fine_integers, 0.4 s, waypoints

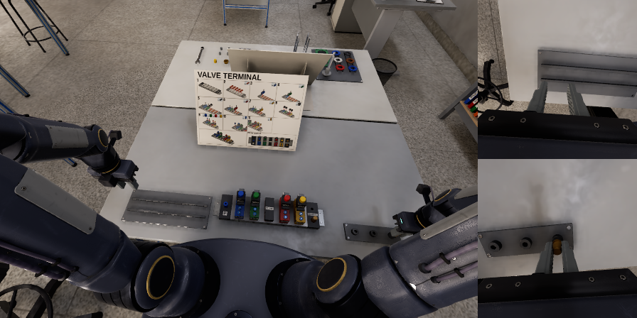R 261 -482 46, -1 0 -100, -1 -100 0, 13. L 302 383 134, -1 0 -100, -1 -100 0, 32. Base. Head 6 57. Camera 42 6 737, 55 5 -84, 10 -100 0
26127,-48193,4639,31368,-215,-91,1310,30230,38263,13376,-31383,101,91,3190,0,0,0,977,9900

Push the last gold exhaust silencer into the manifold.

27465,-42512,7758,31359,-204,-97,14,30215,38261,13378,-31395,99,87,3190,3,1,0,970,9896
